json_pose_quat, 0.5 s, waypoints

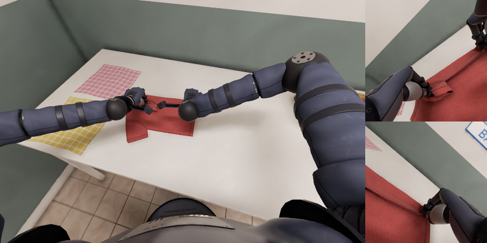R 593 -78 33, 33 -8 -94, 91 -22 34, 0, tips 13 45 124, 21 50 126, 4 48 125, -13 47 122, -28 48 109. L 603 134 45, 33 -8 -94, -91 22 -34, 0, tips 14 -42 126, 22 -53 126, 4 -51 125, -13 -47 121, -27 -49 109. Base. Head -5 55. Camera 122 -6 559, 57 -5 -82, -9 -100 0
{"right": {"position": [0.593, -0.078, 0.033], "rotation": [0.136, 0.774, 0.609, 0.109], "gripper": 0.000, "thumb": [0.013, 0.045, 0.124], "index": [0.021, 0.050, 0.126], "middle": [0.004, 0.048, 0.125], "ring": [-0.013, 0.047, 0.122], "little": [-0.028, 0.048, 0.109]}, "left": {"position": [0.603, 0.134, 0.045], "rotation": [0.108, -0.611, 0.773, -0.137], "gripper": 0.000, "thumb": [0.014, -0.042, 0.126], "index": [0.022, -0.053, 0.126], "middle": [0.004, -0.051, 0.125], "ring": [-0.013, -0.047, 0.121], "little": [-0.027, -0.049, 0.109]}, "base": [0.000, 0.000, 0.000], "head": [-0.086, 0.959]}

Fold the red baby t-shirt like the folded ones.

{"right": {"position": [0.585, -0.076, 0.025], "thumb": [0.019, 0.076, 0.107], "index": [0.019, 0.030, 0.116], "middle": [0.005, 0.041, 0.121], "little": [-0.028, 0.049, 0.109]}, "left": {"position": [0.598, 0.135, 0.033], "thumb": [0.020, -0.082, 0.106], "index": [0.019, -0.030, 0.116], "middle": [0.005, -0.041, 0.120]}, "head": [-0.088, 0.959]}
